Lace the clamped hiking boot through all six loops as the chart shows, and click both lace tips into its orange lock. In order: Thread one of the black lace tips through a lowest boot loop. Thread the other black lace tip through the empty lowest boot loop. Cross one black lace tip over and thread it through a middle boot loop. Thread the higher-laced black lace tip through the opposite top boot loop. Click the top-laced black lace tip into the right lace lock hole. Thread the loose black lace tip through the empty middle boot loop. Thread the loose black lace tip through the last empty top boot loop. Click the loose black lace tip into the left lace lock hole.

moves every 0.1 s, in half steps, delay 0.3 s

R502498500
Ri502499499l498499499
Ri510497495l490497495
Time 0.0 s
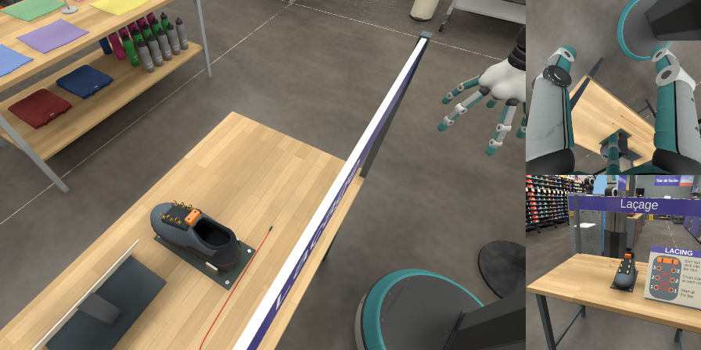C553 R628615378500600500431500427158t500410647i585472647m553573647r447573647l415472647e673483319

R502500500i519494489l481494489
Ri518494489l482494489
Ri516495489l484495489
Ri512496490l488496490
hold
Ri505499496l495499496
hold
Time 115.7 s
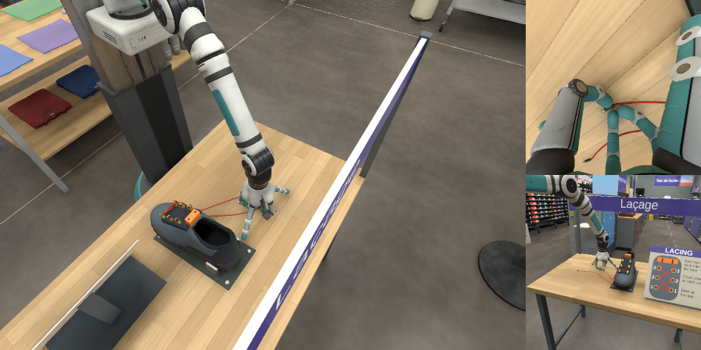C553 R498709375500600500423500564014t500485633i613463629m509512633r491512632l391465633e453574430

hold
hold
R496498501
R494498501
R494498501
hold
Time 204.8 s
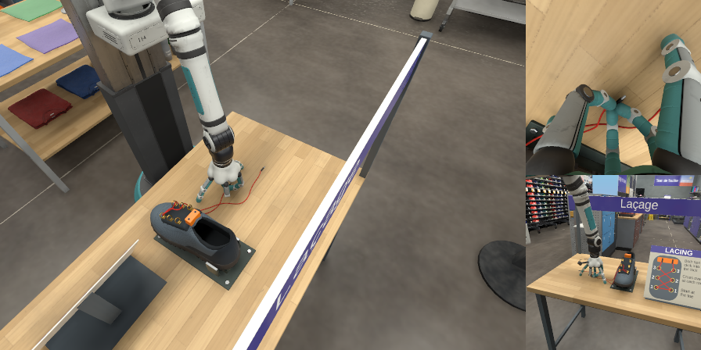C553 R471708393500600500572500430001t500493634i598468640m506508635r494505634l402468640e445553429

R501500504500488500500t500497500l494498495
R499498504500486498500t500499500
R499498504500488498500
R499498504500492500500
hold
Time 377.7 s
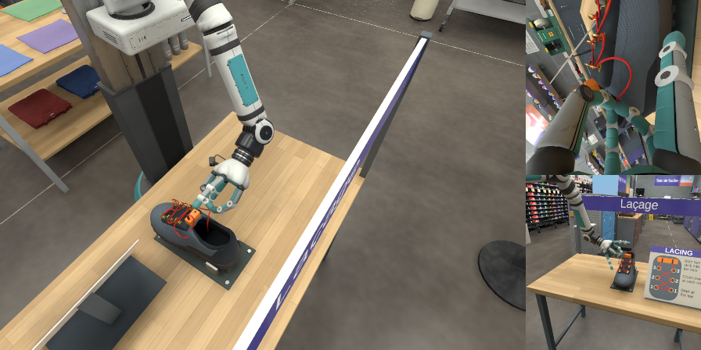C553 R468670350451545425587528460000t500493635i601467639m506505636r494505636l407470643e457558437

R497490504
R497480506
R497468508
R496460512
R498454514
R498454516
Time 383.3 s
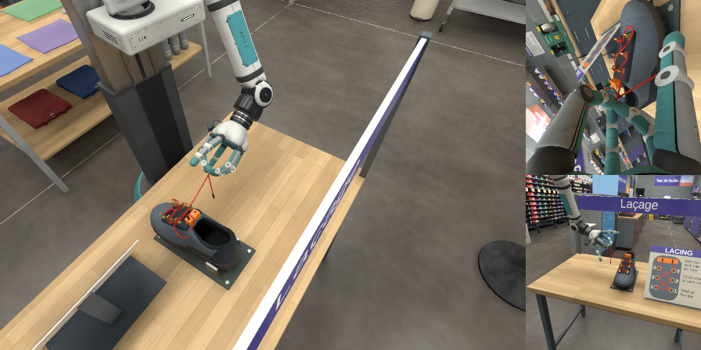C553 R467653369451545426587528459000t500493635i601468640m506505636r494505636l407470643e457537448

R496498499492540458500i504499497m495497496r505497497l495498497
R494498501491548452500i503499497l495499497
R494498501491552452500t500505496l496499497
R494498501491552452500i502499498l496499497
R494498501489554452500m496496496
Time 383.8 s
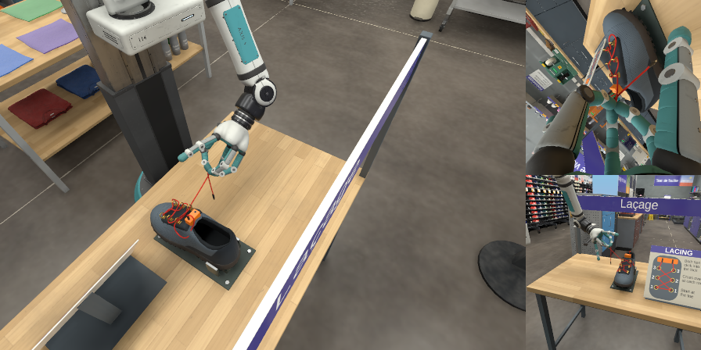C553 R466654370446556437577502436000t500493635i605466636m506506637r494505637l401467640e455536448

R491498503491556454500
R492498501491558456500l498499499
R494500501491558456500i504499496
R491502503492560458500
R492500501492560460500l499500499
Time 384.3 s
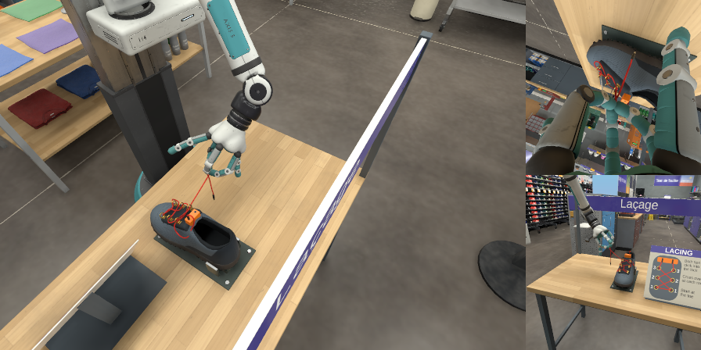C553 R465654371448575458529470409000t500493636i604466637m506506637r494505637l396466637e450531445

R494500501494560463500l498500498
R493500503493562465500
R493500503495564465500l500500499
R491500503497564467500l501500501
R492500501497566469500
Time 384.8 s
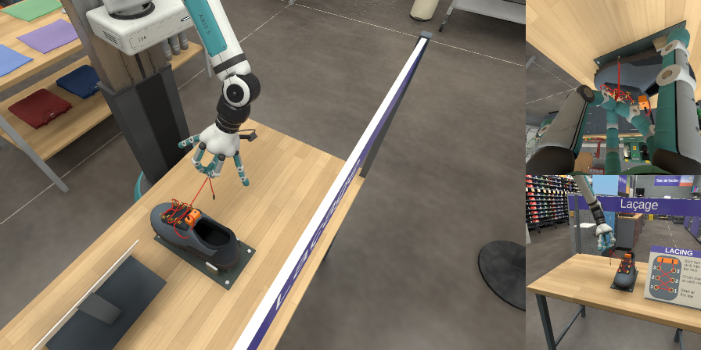C553 R465655372461590478464463414000t500493636i604466637m506506637r494505637l394466635e443528442

R493502503497566469500
R493502503498566471500
R491502505500566474500
R491502505502566474500
R491506509502562476500m495497496
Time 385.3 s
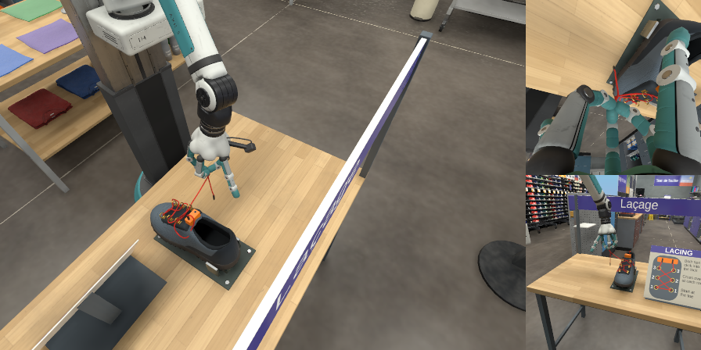C553 R464656372481598493413480455000t500493636i604466637m506505637r494505637l394466635e436525439

R488516524503544482500
R484526538502526490500
R483532546501512496500
R482534548
R483536546
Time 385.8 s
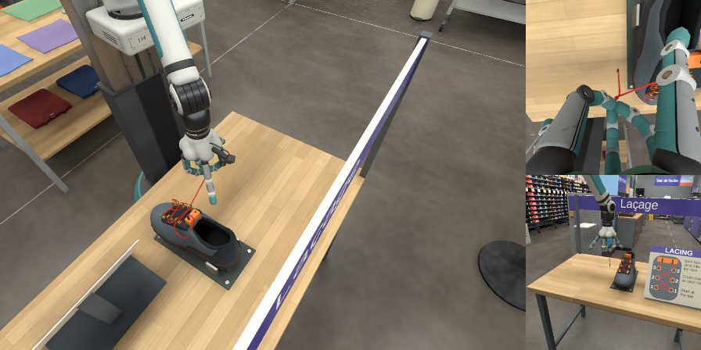C553 R462659376499600500400499505000t500493635i604466637m506506637r494505637l395466636e429522438

R485538542
R490542541500498500500
R492544539
R496546536500498500500
R499548532500496500500
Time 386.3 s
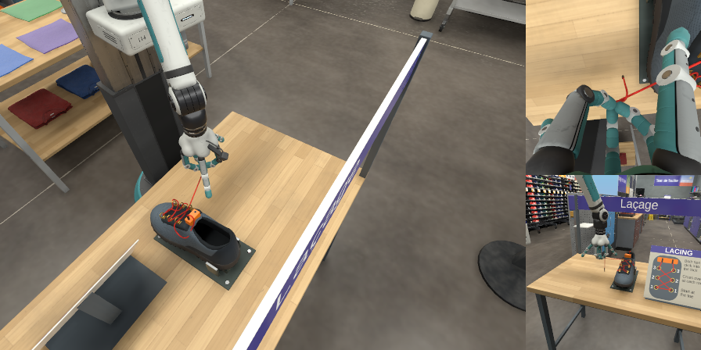C553 R458669388500600500400500508000t500493635i604466637m506506637r494505637l395466636e429522438

R500548528
R500546528500498500500
R500536526500498500500
R501522518
R501508506
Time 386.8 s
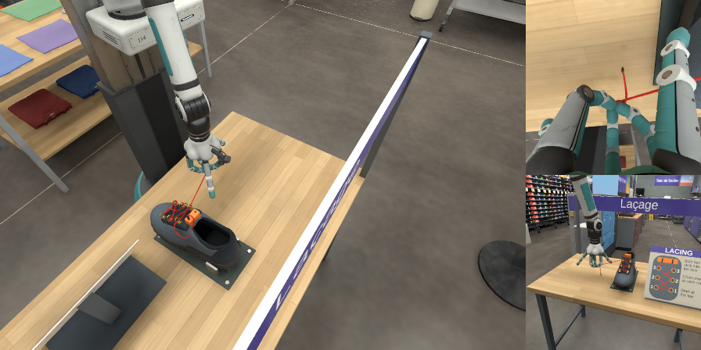C553 R458682395500600499400500506000t500493635i604466637m507506637r495505637l395466636e433528435

hold
Ri505498496m495497497r504497497l499500499
Ri506498495l498500498
Rl498499498
Rl498499498
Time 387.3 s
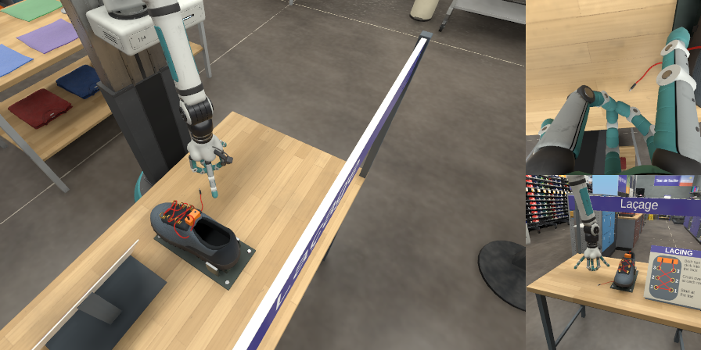C553 R458687398500600500400500505000t500494634i604466637m507505636r494505637l395466636e436531434

Rl498499499
Ri502499498
Rt500502498m496497497r504498497
Ri502499498l499500499
hold
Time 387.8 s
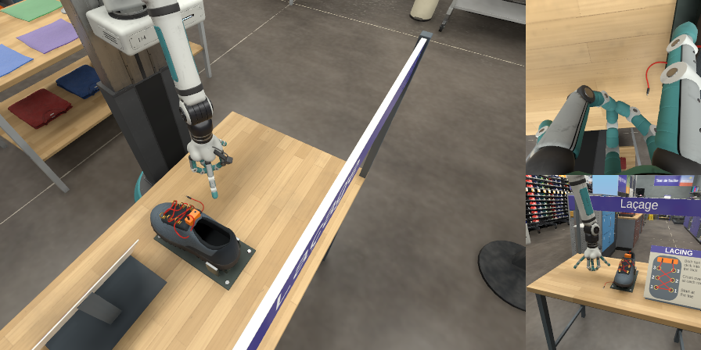C553 R458687398500600500400500505000t500494634i608465634m507505637r494505637l391465633e436531434

hold
hold
Rt500503497
hold
hold
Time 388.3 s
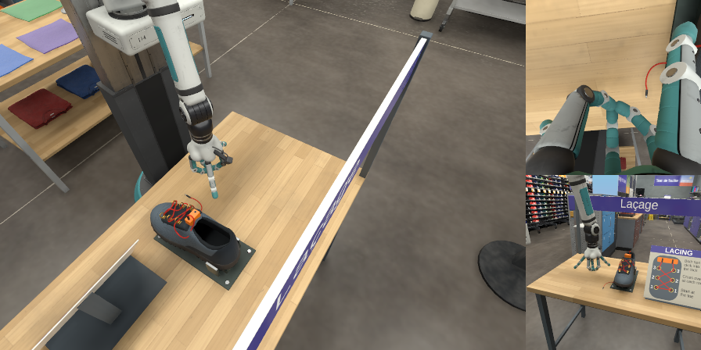C553 R458687398500600500400500505000t500494634i608465634m507505637r494505637l393465634e436531434

hold
Ri501500499r503498497l498499498
hold
hold
Rm497497496
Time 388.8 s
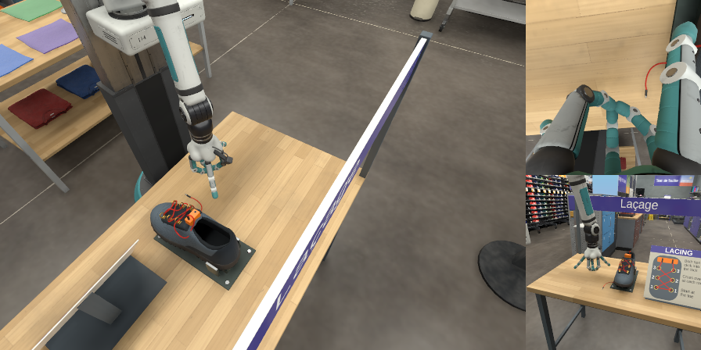C553 R458687398500600500400500505000t500494634i608465634m507505636r494505637l393465634e436531434

hold
Rt500502498m497497497
hold
hold
hold
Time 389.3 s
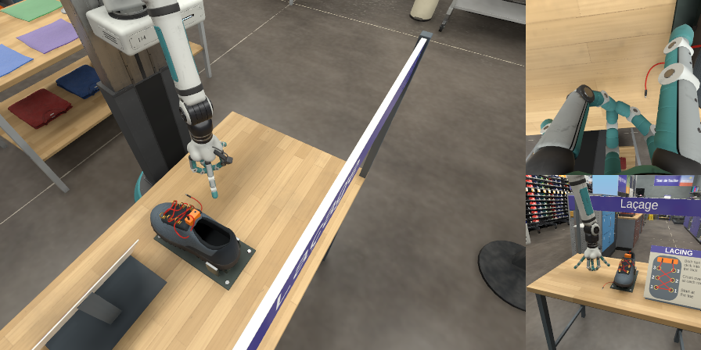C553 R458687398500600500400500505000t500494634i606466635m507505636r494505636l394465635e436531434

hold
hold
hold
hold
hold
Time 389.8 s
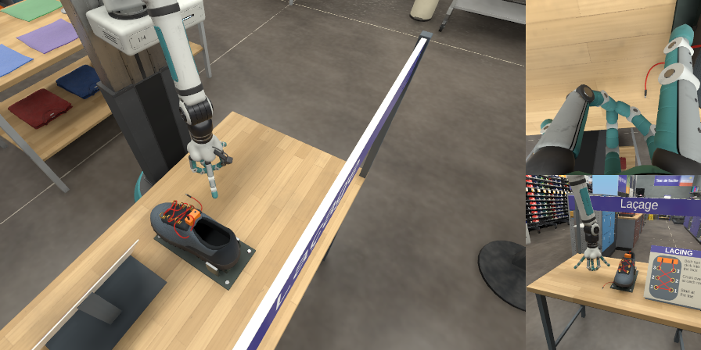C553 R458687398500600500400500505000t500494634i606466635m507505636r494505636l394465635e436531434

hold
hold
hold
hold
hold
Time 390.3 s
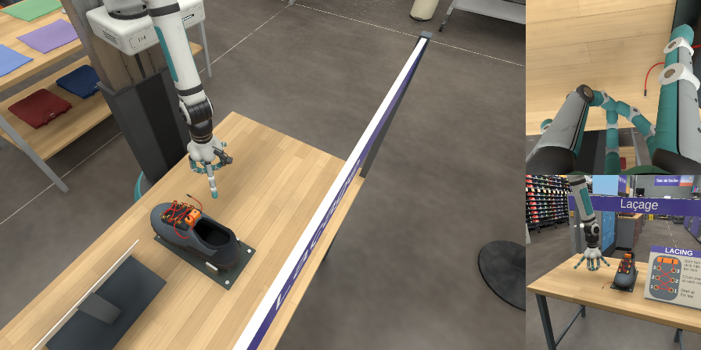C553 R458687398500600500400500505000t500494634i606466635m507505636r494505636l394465635e436531434

hold
hold
hold
hold
hold
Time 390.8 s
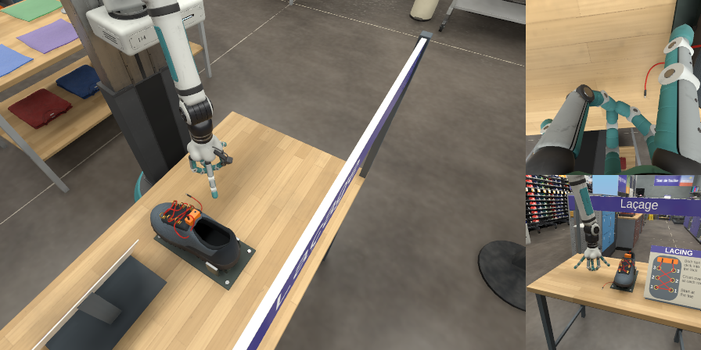C553 R458687398500600500400500505000t500494634i606466635m507505636r494505636l394465635e436531434

hold
hold
hold
hold
hold
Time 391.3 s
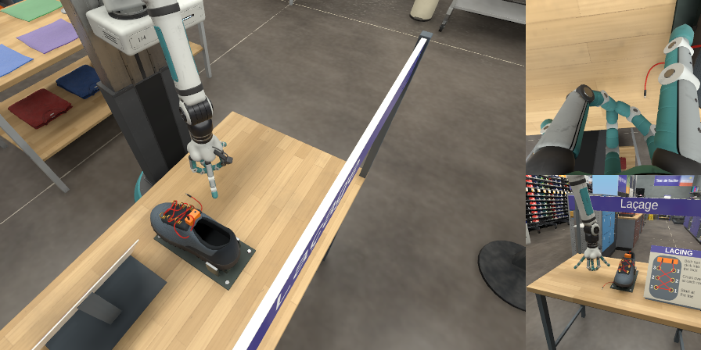C553 R458687398500600500400500505000t500494634i606466635m507505636r494505636l394465635e436531434

hold
hold
hold
hold
hold
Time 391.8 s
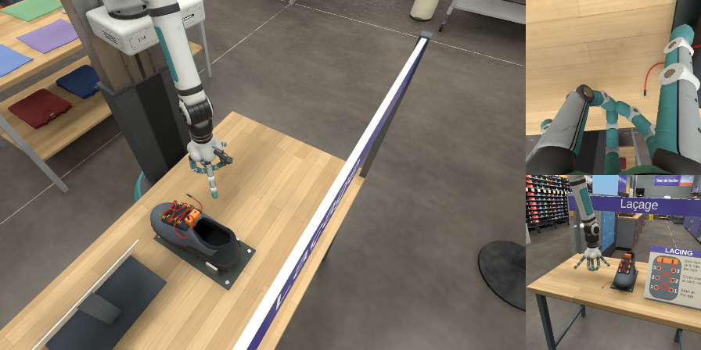C553 R458687398500600500400500505000t500494634i606466635m507505636r494505636l393465635e436531434

hold
hold
hold
hold
Rt500502498
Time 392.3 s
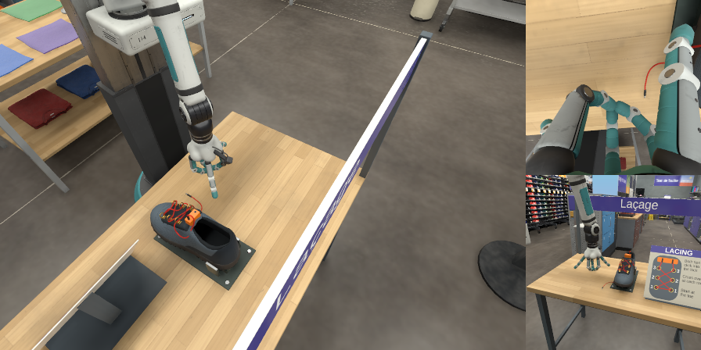C553 R458687398500600500400500505000t500494634i606466635m507505636r494505636l393465635e436531434

Rm497497497r503498497
hold
Ri503499497
R496500499500496500500t500501498i504499497m498499497r502499498l497499497
R492504497500488500500t500496499m501503498r499503498l496499497
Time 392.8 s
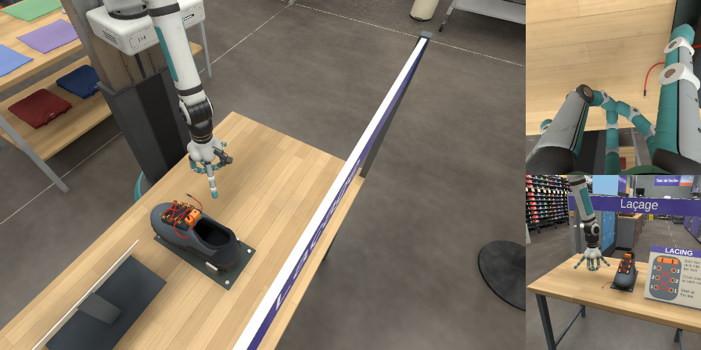C553 R458687398500600500400500505000t500493633i606465635m507505636r494505636l393465635e436531434

R487510494500478500500t500491499m504506497r495508499l493498494
R479514491500466500500t500491500i504499497m504507499r495509500
R474518488500454502500i504499496m503505499r497506499l497499497
R468524485498446502500i504499496m501503500
R466526483498444502500i503499497l499500499
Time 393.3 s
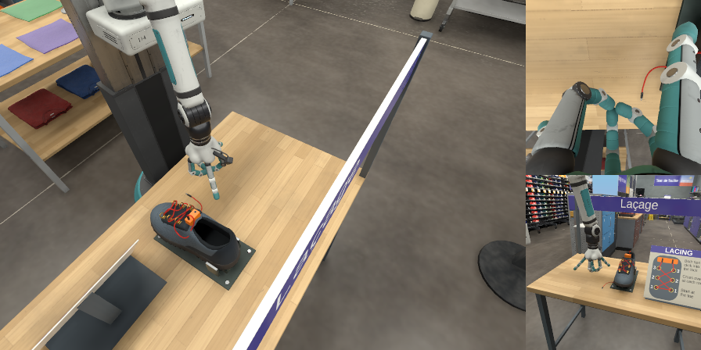C553 R456688397499600500400499493008t500488632i608465633m509508633r492508634l389464631e435532433

R466526483500442502500i502499498m499501500l497499497
R466526485499442504500t500501500r501500500l497499497
R468526485497442504500
R468526485498446502500m499500500
R470526483498450502500
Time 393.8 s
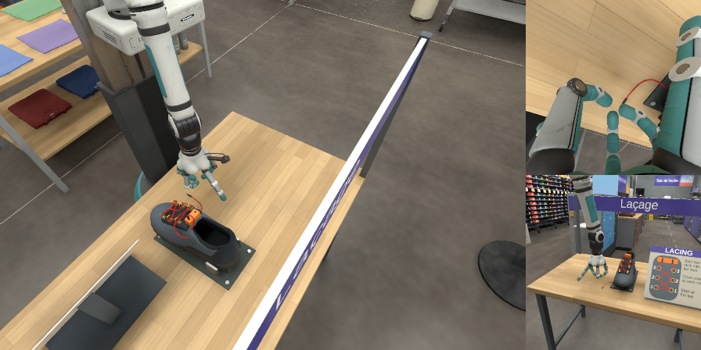C553 R449695393498600499414498449016t500484633i612464629m510512633r490513633l389464631e432537428

R474528484500464502500
R482528485500482500500
R489528490
R493524493
R496520497
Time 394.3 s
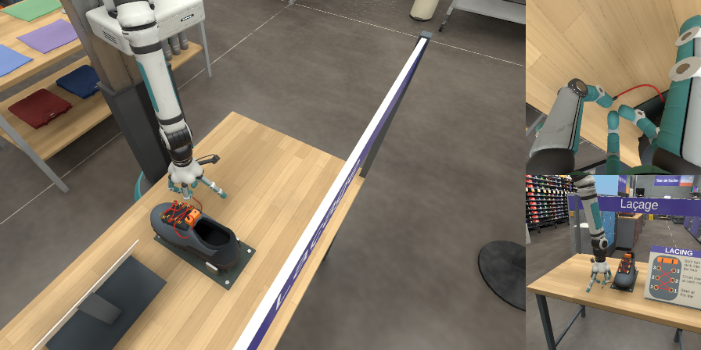C553 R441702388497600496446495416015t500485632i613464629m509512633r491513633l389464631e429544423

R498514498
R498508500
hold
hold
R500498502
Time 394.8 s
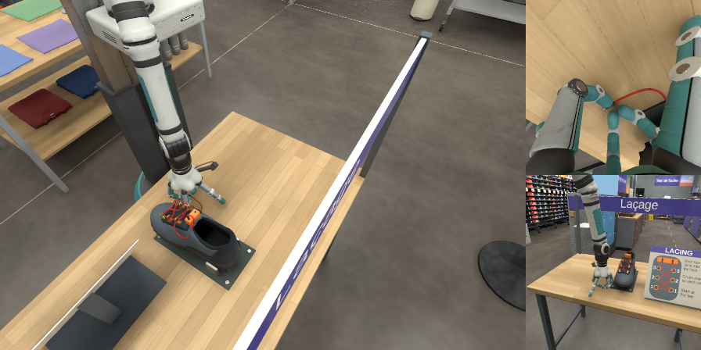C553 R440709386497600496448495415015t500485632i613464629m509512633r491513633l389464631e428550420

hold
hold
R502498502
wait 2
Rl499499498
Rt500504500m497497500r503497500
Rt500505500m497496500r503496500
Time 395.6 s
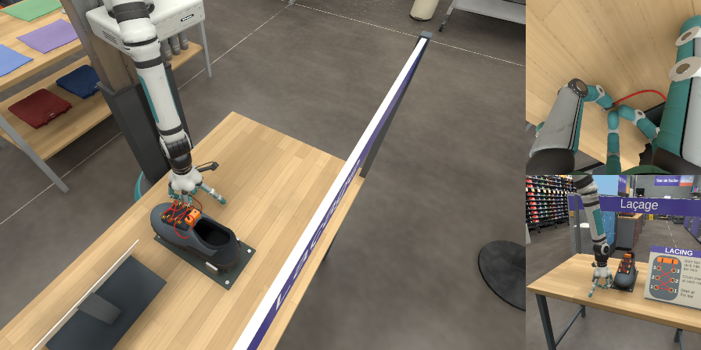C553 R440709386497600496448495415015t500485632i613464629m509512633r491513633l389464631e428550420

Rt500505500m497496500r503496500
Rt500505500m497496500r503495499
Rt500505500m496496499r504495499l496499496
Rt500505500m496495501r504495500
Rt500501499m498499499r502498498
Rt500504496i497501503m496497496r504496495l498500498
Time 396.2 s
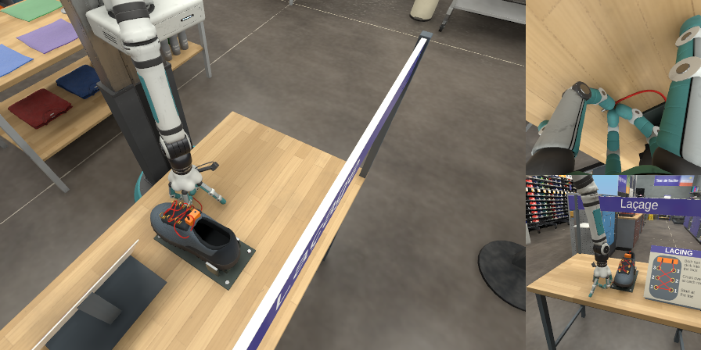C553 R440709386497600496448495415005t500490633i613464629m507508633r493509633l391464633e428550420

Rt500505496i494502505m496496496r504496495l500501500
Rl502501502
Ri494502505l501500501
Ri494502505l501500501
R500494502t500507495i494502505m495495495r506494495l502500501
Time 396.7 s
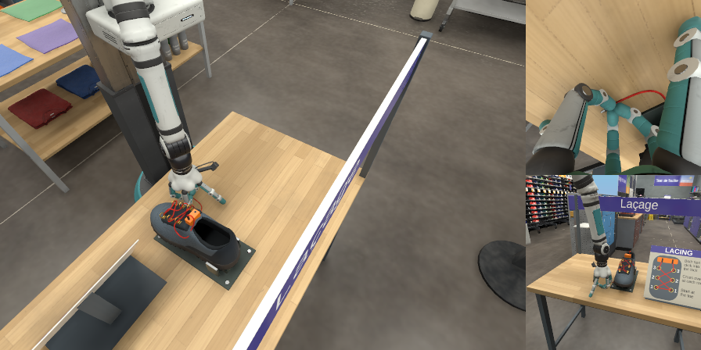C553 R440709386497600496448495415002t500492633i612464630m506506634r493508634l392465634e428551420

R500486502t500509493i494502505m494494493r507492493l503501503
R501476504500502498500i494502504l504501503
R507466507501504492500i495501503l505502504
R509466507504504490500t500508494m494494494r506493494l504501503
R507474505504504490500t500507495i495501503m495495495r505494495
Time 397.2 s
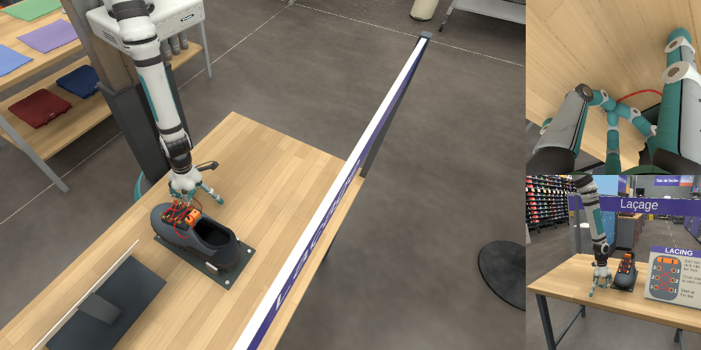C553 R440708387498600496448495415001t500492634i603467638m506506634r494507634l396466637e428549421

R504484503i495502503
hold
hold
hold
Ri498501501
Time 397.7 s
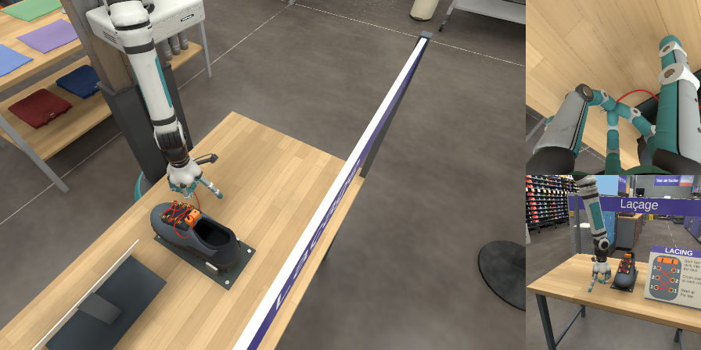C553 R442701388504600498445500417001t500492634i595469642m506506634r494507634l400467640e426543422

hold
R497500504
hold
Ri498500501
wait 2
R502492502501502496500
R504484503499504492500
R508474503500506486500
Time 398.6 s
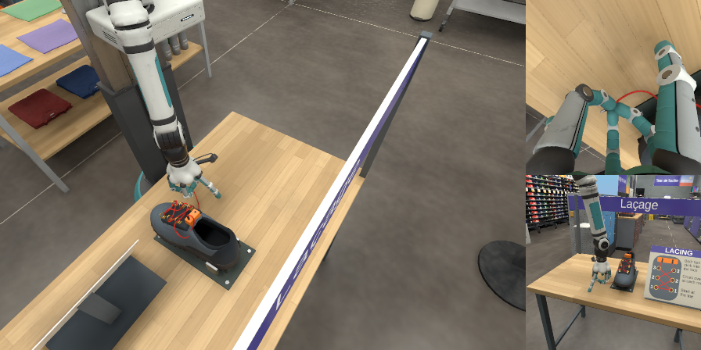C553 R442701388504600498445501417001t500492634i591470645m506506634r494507634l400467640e426543422

R514466504501510482500
R515462504497510481500t500507494r506494494
R516462500495510481500
R516464500493510481500
R514464498493510481500
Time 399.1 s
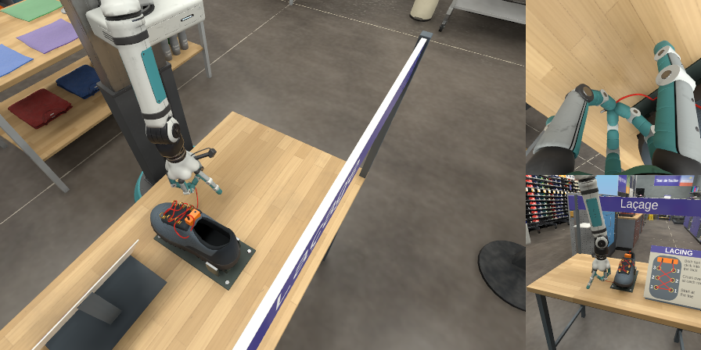C553 R445696389515599498440507420001t500492634i590470645m506506634r494507634l400467640e423539423

R513464494491510482500
R513466492488510484500
R513466492486510486500
R511462492484512483500
R512458486483512481500
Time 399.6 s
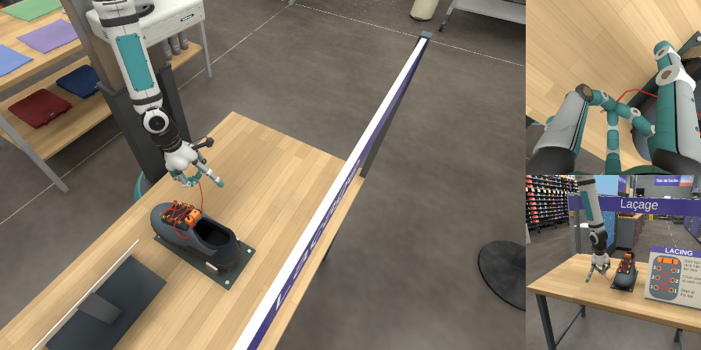C553 R449686388530595488435511425001t500492634i590470645m506506634r494507634l400467640e420531427

R511456481481512481500
R510454475477514478500
R509452471473516478500
R505452466471516477500t500508494m494494494
R506454462471514477500t500508493r506493493
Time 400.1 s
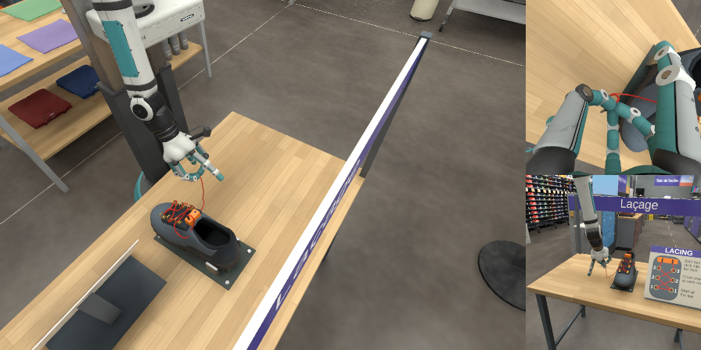C553 R453675383542586470429511431001t500492634i590470645m506506634r494507634l400467640e418525431

R507456457469514479500t500509492m493493493r507492493
R505460452469514479500
R507466442469514481500
R507472432469514481500
R507478428468514483500
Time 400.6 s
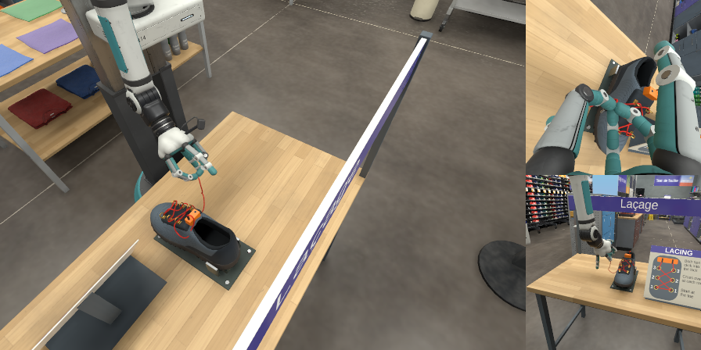C553 R456663372552564444422509439001t500492634i590470645m506506634r494507634l400467640e416523431

R507484430472512485500
R507490444479508491500
R503496458485506494500
R501502470t500508493m494494494r506493493
R497504477t500507494m495495495r506494494
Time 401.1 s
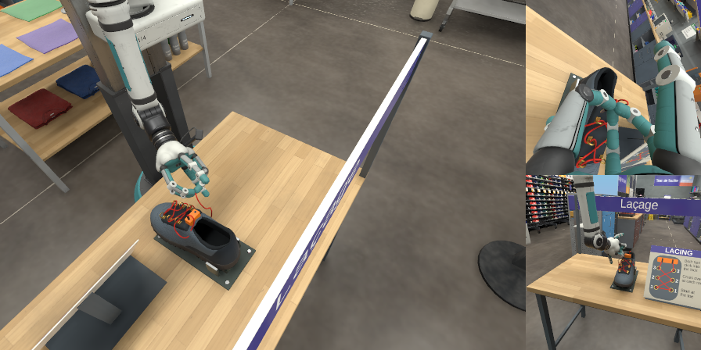C553 R458656353552539424416506446001t500492634i590470645m506506634r494507634l400467640e418532425

R497506483
R498506486
R498506488
R498504490
hold
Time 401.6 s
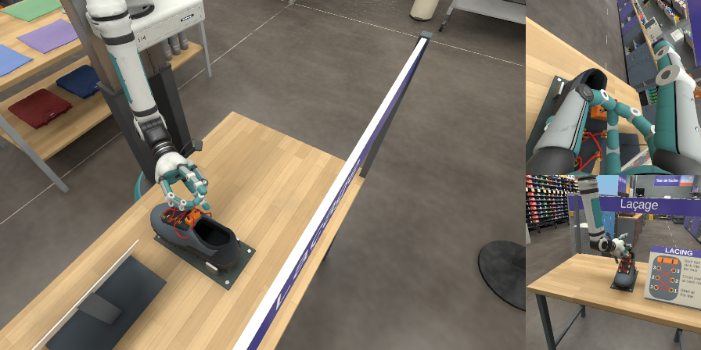C553 R458657345551534421415505447001t500492634i590470645m506506634r494507634l400467640e418538422

hold
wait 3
R500496500
hold
hold
hold
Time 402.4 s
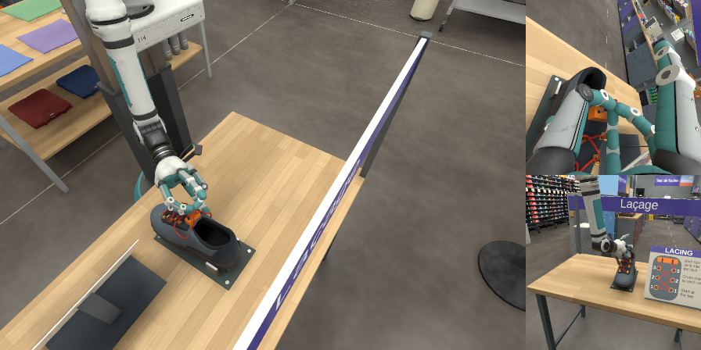C553 R458658343551534421415505447001t500492634i590470645m506506634r494507634l400467640e418539421

R498498500496500497500
R498500498492500497500
R498502498492500497500
R500502500494500497500
hold
R500498502498500500500
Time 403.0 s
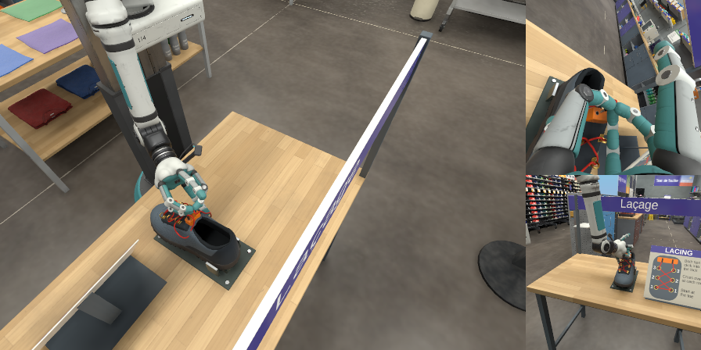C553 R458658342552530420415505447001t500492634i590470645m506506634r494507634l400467640e418541421

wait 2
R498500502
R497502504
hold
R500500502t500508493m494494494
Rt500507494m494495495
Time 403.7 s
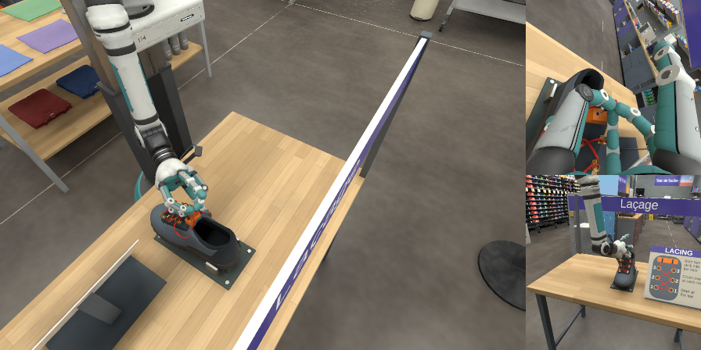C553 R458658342552529419415504447001t500492634i590470645m506506634r494507634l400467640e418543420

hold
hold
hold
hold
R498500502
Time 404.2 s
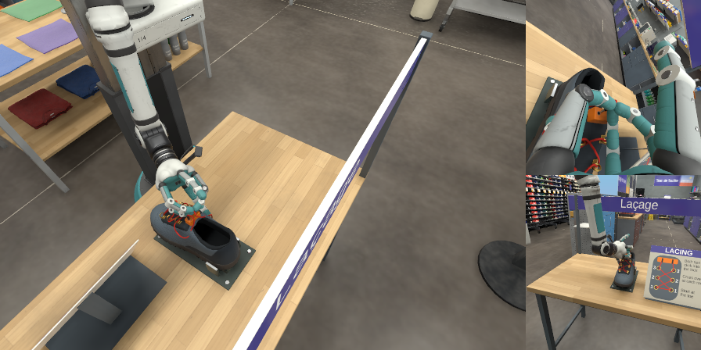C553 R458659342552528419415505447001t500492634i590470645m506506634r494507634l400467640e418543420

R497500504
R499500504
R499500504t500508493m494494494l500501500
R498502502t500507494m495495494
hold
Rt500508494m494495494l501501501
R499500504t500509493m494494494r506493493l502501502
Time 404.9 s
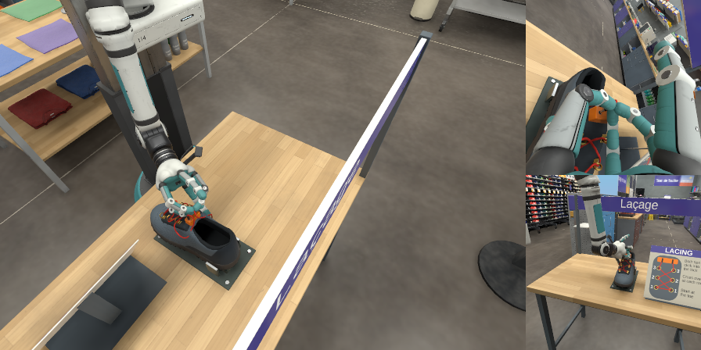C553 R458659343552528419415504447001t500492634i590470645m506506634r494507634l400467640e418543420

Rt500509492m493493493
Rr507492492l499500500
R498500502
hold
hold
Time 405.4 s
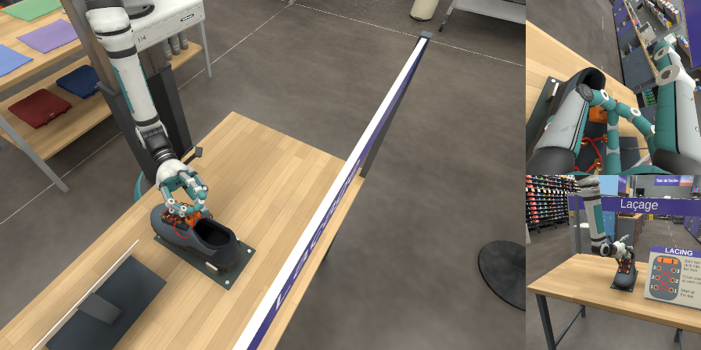C553 R458660343552528419415505447001t500492634i590470645m506506634r494507634l401467641e418544419

R497500504t500510491
hold
R497502506
hold
hold
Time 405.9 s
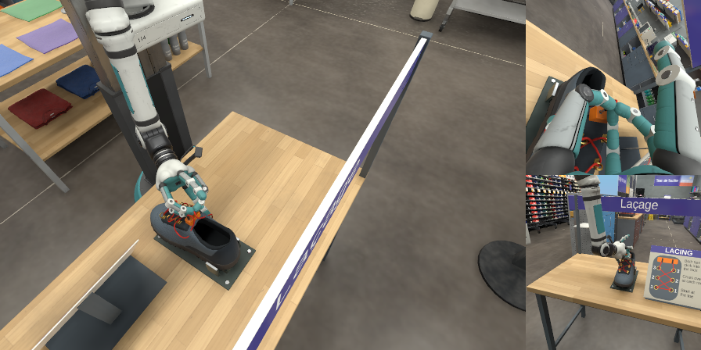C553 R458660343552528419415505447001t500492634i590470645m506506634r494507634l401467641e418544419

R497500508500500502500
hold
R495502509498498502500
hold
R495502507
